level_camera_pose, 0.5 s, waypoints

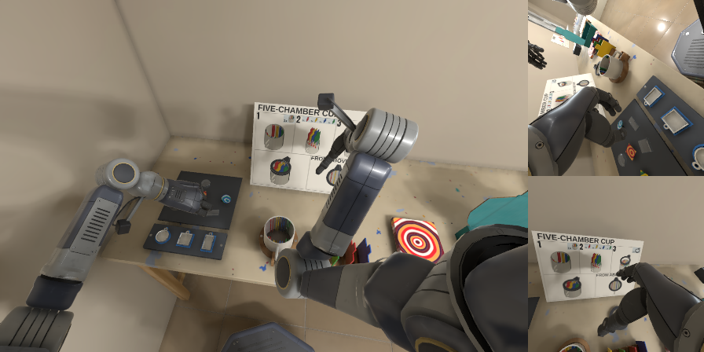R 167 420 403, -31 93 20, 59 2 81, 96, tips 15 -12 123, 21 106 124, 4 106 125, -13 107 122, -28 104 102. L -199 588 352, 1 93 37, -98 -6 18, 32, tips 15 -23 125, 24 -70 125, 6 -70 125, -10 -41 66, -22 -39 59. Base. Camera 1516, 0 78 63, 100 0 0
R542605351469593520559502581096t500500500i500500500m500500500r500500500l500500500 L450647338501593537402494518032t500500500i500500500m500500500r500500500l500500500 B500500500

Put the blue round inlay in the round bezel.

R542605351468593520559503581096 L450647338501593537402494518065t499534499i495466499m499528455
